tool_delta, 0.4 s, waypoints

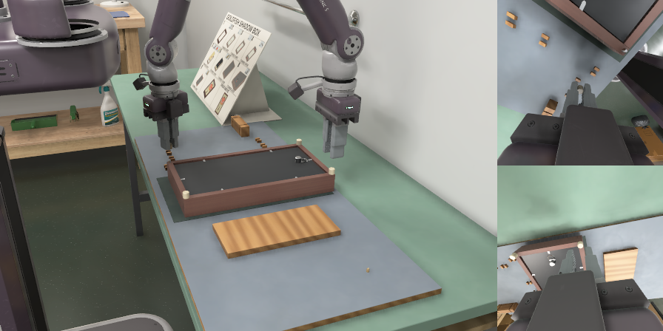R 178 412 929, 0 100 0, 33 0 -95, 22. L -191 461 1076, 1 100 1, -76 1 -65, 12. Base. Camera 524, 0 44 90, 100 0 0

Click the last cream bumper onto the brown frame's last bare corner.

R500500500500499500500 L542522479499500429494 B500501500
